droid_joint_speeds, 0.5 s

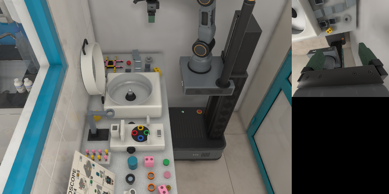R joints 31 0 102 0 78 -31, 379 -192 410, 0 0 -100, 0 -100 0, 94. Torso joints 557. Base. Camera 417 1229 1228, 0 -67 -75, -100 0 0

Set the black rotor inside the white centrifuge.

[-0.07, 0.16, -0.03, 0.01, -0.16, 0.07, 0.36, 0.000, 0.000, 0.000, 0.000]
